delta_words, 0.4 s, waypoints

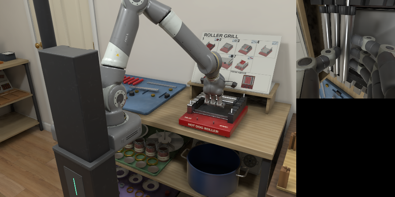R 331 524 1195, 31 82 48, -46 57 -68, 18, tips 0 -22 175, 30 20 178, 0 20 178, -30 19 178. Base. Camera 620, -2 39 92, 100 5 0

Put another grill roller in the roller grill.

R down 2 away 1 tipaway 0 open 3t500497500i500502500m500502500r500502500 B500500500
